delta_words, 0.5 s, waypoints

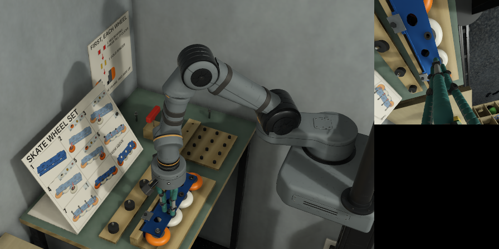R -39 1237 1024, 1 100 1, 100 -1 2, 17. Base. Camera 1304, 1 66 75, 100 -1 0

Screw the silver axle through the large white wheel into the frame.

R right 0 ccw 61
